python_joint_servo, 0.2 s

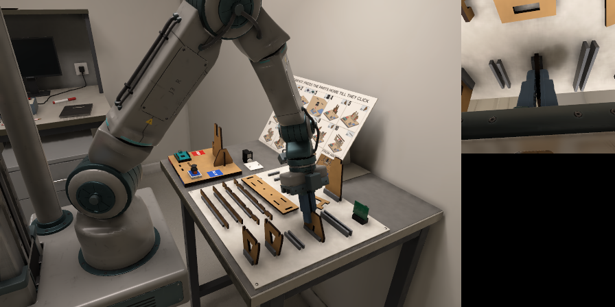R joints 23 32 27 119 -53 45 -48, 496 -85 906, 1 -36 -93, 100 3 0, 5. Torso joints 528. Base. Camera 63 -554 1370, 38 82 -43, 90 -43 -1
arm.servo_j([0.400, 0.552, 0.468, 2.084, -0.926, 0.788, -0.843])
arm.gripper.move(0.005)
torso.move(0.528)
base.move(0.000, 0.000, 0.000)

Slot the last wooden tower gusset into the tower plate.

arm.servo_j([0.415, 0.523, 0.486, 2.083, -0.899, 0.804, -0.881])
arm.gripper.move(0.000)
